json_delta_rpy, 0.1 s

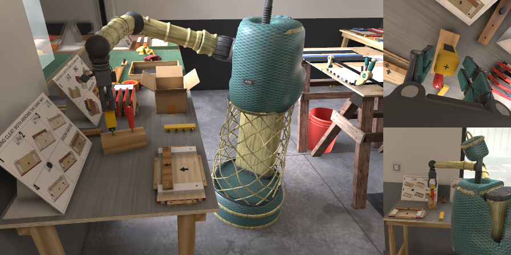R 835 -355 222, 0 0 -100, -59 -81 0, 62. Base. Camera 1473 479 695, -72 -47 -51, -55 83 0

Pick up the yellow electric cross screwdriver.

{"arm": {"position": {"x": -0.3, "y": 0.4, "z": -11.2}, "rotation": {"roll": 0.0, "pitch": 0.1, "yaw": -0.5}}}
